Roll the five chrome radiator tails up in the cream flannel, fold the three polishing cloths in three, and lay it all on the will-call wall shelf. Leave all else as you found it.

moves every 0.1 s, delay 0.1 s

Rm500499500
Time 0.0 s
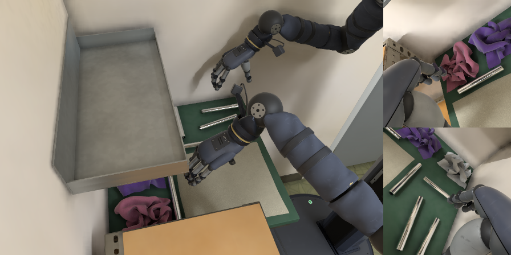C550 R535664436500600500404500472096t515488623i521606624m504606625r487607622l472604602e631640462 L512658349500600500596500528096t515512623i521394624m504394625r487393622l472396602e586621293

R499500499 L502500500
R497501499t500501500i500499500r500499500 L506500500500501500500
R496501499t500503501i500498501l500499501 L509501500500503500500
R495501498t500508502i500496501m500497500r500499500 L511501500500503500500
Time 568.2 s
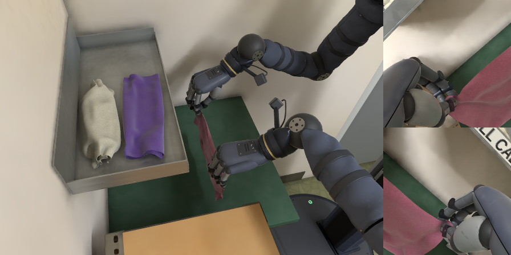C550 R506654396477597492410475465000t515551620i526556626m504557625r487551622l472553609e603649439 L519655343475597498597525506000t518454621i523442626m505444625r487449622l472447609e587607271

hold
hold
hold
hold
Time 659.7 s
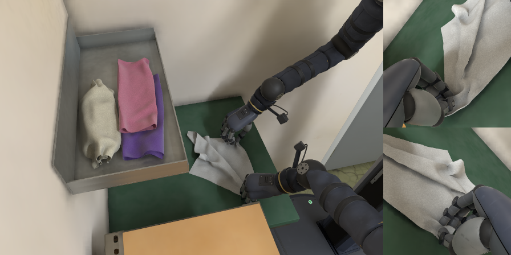C550 R538702404496600499407496464004t517543620i521559624m504565624r488562622l472564609e628643458 L546702351495600501597505476000t515452621i517440626m505453621r487449622l472447610e593620274

R502503501t500506498r500498500
Rt500504499i500494499r500497500l500498500
Rt500502500i500495499
Rt500500501i500496499m500497500l500498500
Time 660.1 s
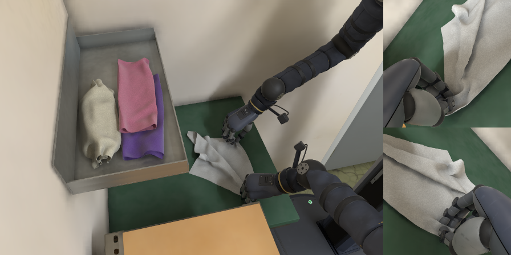C550 R539702404496600499407496464001t517544620i521559624m505562624r488559622l472561609e628642458 L546702351495600502597505476000t515452621i517440626m505453621r487449622l472447610e593620274

Rt499498501i500497499r500498500
Rt499496502i500498500m499499501l500498500
Rt499495502
Rt499495502i500500501
Rr500499500l500499500
Rt499495501
Rr500499500l500499500
Rt500498501i500499500m500498500r500499500
R501503501t500501501
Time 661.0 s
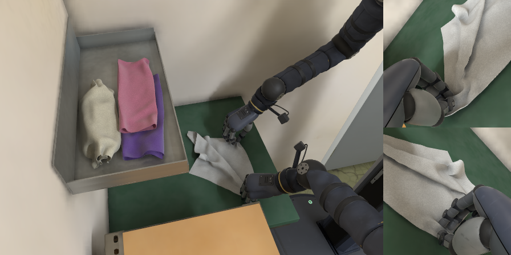C550 R539702404496600499407496464005t515539622i521557625m504561625r488555622l472557609e628642458 L546702351495600501597505476000t515452621i517440626m505453621r487449622l472447610e593620274

R501502501t501507498i500496498m500496499
Rt502515494i500491497m500493498r500499500l500499500
Rt503524488i499486494m501490497l500498500
R500501501t503525487i499485494r500499500
R501502501t503525487i499484493m501491496
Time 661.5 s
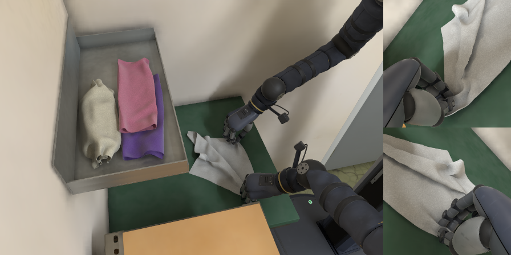C550 R539702404496600499407496464000t516543622i521556624m504559625r488554622l472556609e628642458 L546702351495600501597505476000t515452621i517440626m505453621r487449622l472447610e593620274

Rm500491496r500499500
Rt503525487i499483493l501499500
Rm500490496r500498500
R500501501t503525486i499482492m501490496
Rl500499500
Rt504526486
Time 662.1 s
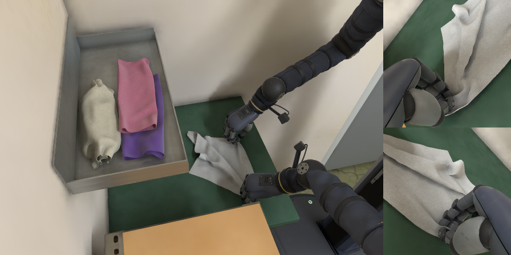C550 R539702404497600499407496464000t515544622i519557625m504558625r488552622l473554609e629642458 L546702351495600501597505476000t515452621i517440626m505453621r487449622l472447610e593620274

R500502500
hold
R500500500 L499501498
R499497500500500500500 L499498498500498500500
R498493500 L498494497500497500500
R497489499499500501500 L499490498500497501500
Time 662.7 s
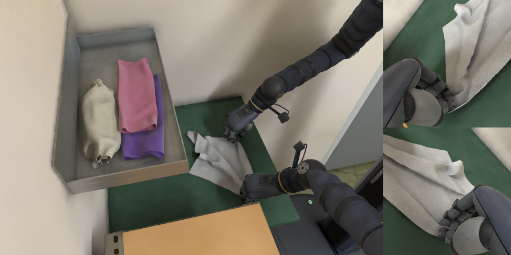C550 R539701404497600499407496464000t515544622i519557625m504558625r488552622l473554609e629642458 L545701351495600501597505478000t515452621i517440626m505453621r487449622l472447610e593620274

R496486499 L499487499500496501500
R495484499499500501500 L499485500500496501500
R494483498499500502500 L497484499500495501500
R493484498 L497484499500494501500e496495499
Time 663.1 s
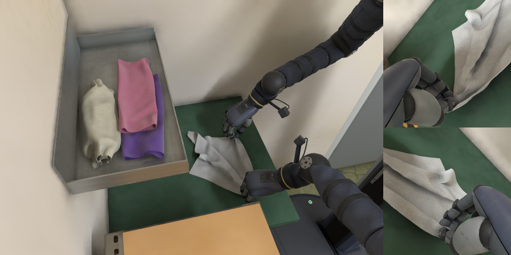C550 R537694404495600498407494464000t515544622i519557625m504558625r488552622l473554609e627642459 L545695350493600501598507484000t515452621i517440626m505453621r487449622l472447610e593619273

R493484497500500501500 L498484499500494501500
R494484497500500501500i501481492 L498483499500495501500
R494484498500500502500 L498484499500495501500
R494484498 L498484499500495501500
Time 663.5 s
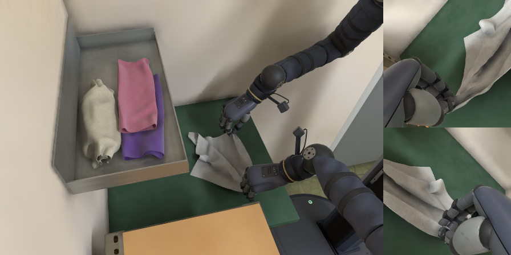C550 R533686402492600498407492464000t517545622i523556625m504555624r488552622l473554609e624642460 L543687350491600501599509493000t516452621i517440626m505453621r487449622l472447610e592617272

R494485498500500501500m500493497r500499500 L498485500500495501500
R494486498500500501500l500499500 L497486499499495501500
R495488498500500501500 L498488499499496500500e496495502
R497491499500500501500t503524487m501493497 L499491500500497500500e496495501
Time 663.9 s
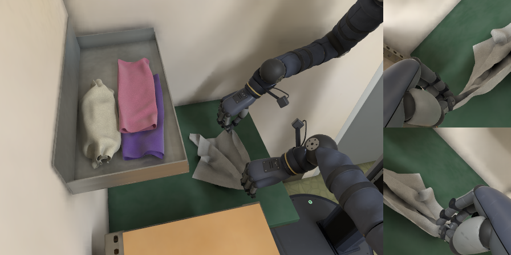C550 R531681402491600498407491464000t516546621i525555625m503555624r488551622l473553609e622642460 L542681349490600499600510500000t516452621i517440626m505453621r487449622l472447610e591616273

R498495499 L500495500500498500500
hold
L500499500
hold
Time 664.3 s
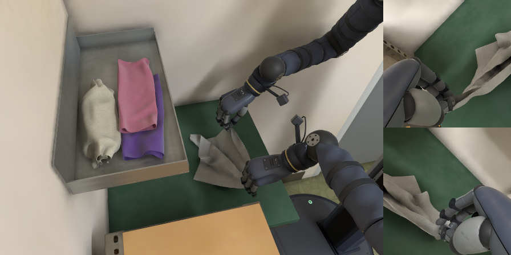C550 R530679401490599498407490464000t516546621i525556625m504555624r488551622l473553609e621642460 L542679349490600499600510502000t516452621i517440626m505453621r487449622l472447610e590615273

hold
Re505503494
Re511509483
Re515512475
Re515513471
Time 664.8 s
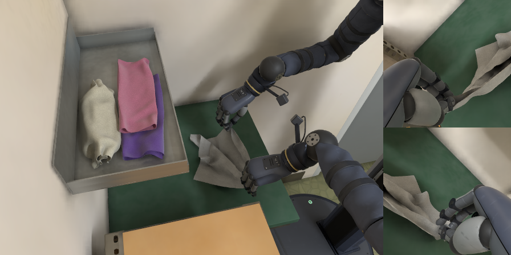C550 R530679401490599497407490464000t516546621i525556625m504555624r488551622l473553609e625645453 L542679349490600499600510502000t516452621i517440626m505453621r487449622l472447610e590615273

Re514512469
Re512510471
hold
hold
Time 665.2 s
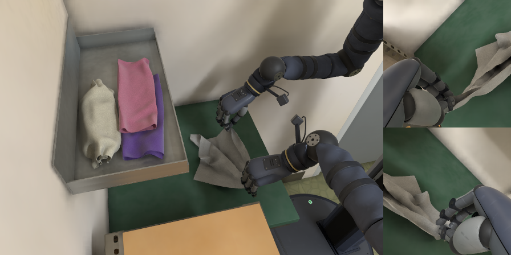C550 R530679401490599497407490464000t516546621i525556625m504555624r488551622l473553609e629649443 L542679349490600499600510502000t516452621i517440626m505453621r487449622l472447610e590615273

hold
hold
hold
hold
R499496500500500501500 L499497499500500501500
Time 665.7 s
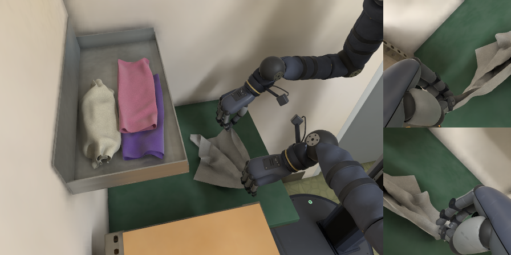C550 R530679401490599498407490464000t516546621i525556625m504555624r488551622l473553609e629649443 L542679349490600499600510502000t516452621i517440626m505453621r487449622l472447610e590615273

R498493500499500502500 L498493499500500502500
R497490500499500502500 L496489499500500503500
R496487499499500502500 L495487499500500503500
R494484498498500503500 L495484499500500503500
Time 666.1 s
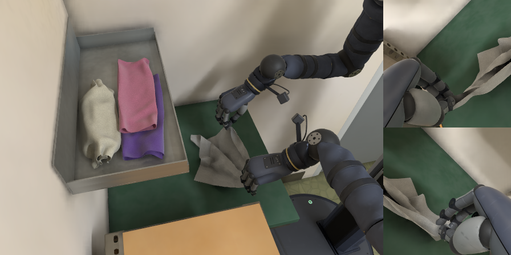C550 R529675401488599497408487464000t516546621i525556625m504555624r488551622l473553609e628649443 L541676349487599499599513502000t516452621i517440626m505453621r487449622l472447610e590614272

R492482499498500504500 L494482498500500504500
R492479499498500504500 L493480498500500505500e496491496
R492479499498500504500 L493479498500500505500e495489496
R493479499498500504500 L493479498500500504500
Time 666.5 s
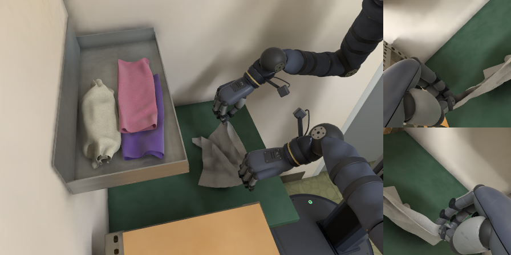C550 R526668400483598494408482464000t516547621i525556625m504555624r488551622l473553609e626649443 L538668348482598499598518502000t516452621i516440626m505453621r487449622l472447610e589611271

R493479498498500504500e492502496 L493479498501500504500
R494479498498500504500e493502496 L494478498500500505500
R496478499498500504500 L496478498500500504500
R497477500499500504500 L498478499500500504500
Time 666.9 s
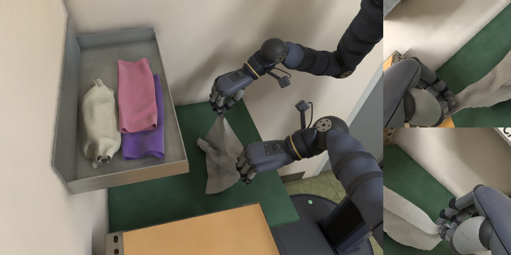C550 R522658400476597491410474465000t516547621i525556625m504555624r488551622l473553609e622650443 L535658347474597500597526502000t516452621i516440626m505453621r487449622l472447610e587606269

R497477500499500503500 L498478500500500504500
R498478500499500503500 L498478500500500504500e496489498
R498478499498500504500 L497478499500500504500
R498479499498500504500 L497478499500500504500
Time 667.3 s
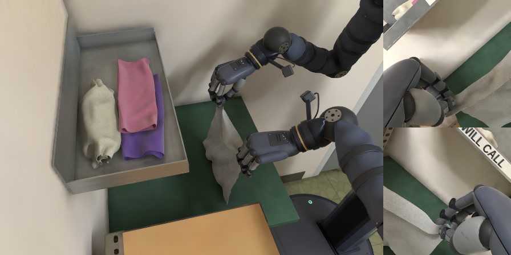C550 R521649400472595489411470465000t516547621i525556625m504555624r488551622l473553609e619650443 L534649347469595500595531502000t516452621i516440626m505453621r487449622l472447610e586603268

R498480499499500503500 L498479499500500503500
R498482500499500502500 L499482499499500503500
R498484500499500502500 L499485499499500503500
R499488500499500502500 L499489500500500502500
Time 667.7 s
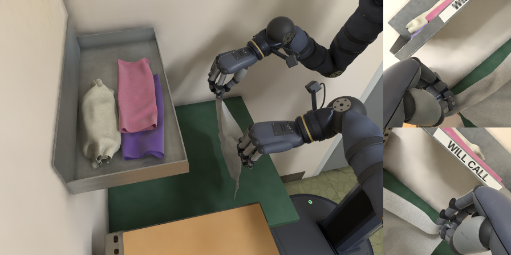C550 R520640399467594487413465466000t516547621i525556625m504555624r488551622l473553609e615649443 L532640347464593499593536502000t516452621i516440626m505453621r487449622l472447610e585600267

R499492500 L499492500
R500496499500500501500 L499496500500500501500
L500498500e498496500
R500500500
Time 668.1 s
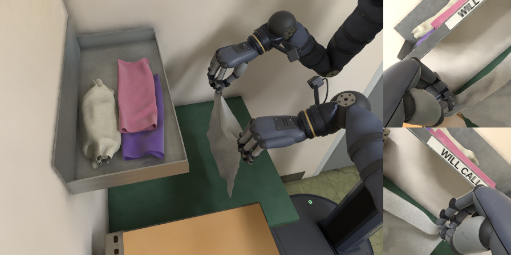C550 R520636399465593486414462466000t516547621i525556625m504555624r488551622l473553609e613649443 L532636347462593499593538502000t516452621i516440626m505453621r487449622l472447610e585599267

L500500500
hold
hold
hold
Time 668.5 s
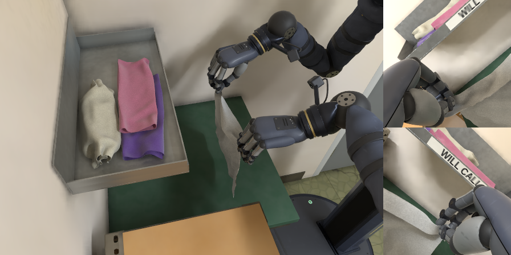C550 R519636399465593486414462466000t516547621i525556625m504555624r488551622l473553609e613650443 L532636347462592499592538502000t516452621i516440626m505453621r487449622l472447610e585598267

hold
hold
hold
hold
